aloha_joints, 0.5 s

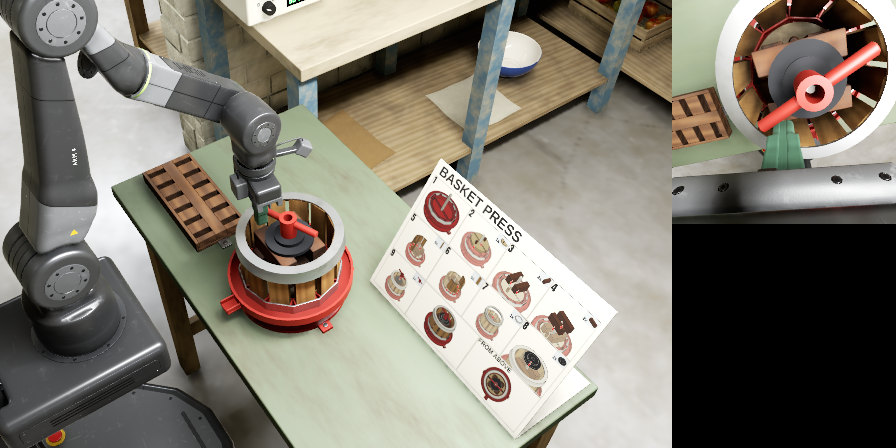R joints -3 22 109 0 49 11, 417 -49 203, 0 0 -100, -14 -99 0, 0. Torso joints 480. Base. Camera -5 -865 1210, 39 54 -75, 82 -58 1
[-0.048, 0.379, 1.900, -0.003, 0.863, 0.195, 0.00, 0.480, 0.000, 0.000, 0.000]

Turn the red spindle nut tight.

[-0.052, 0.383, 1.892, 0.001, 0.865, 0.195, 0.00, 0.480, 0.000, 0.000, 0.000]
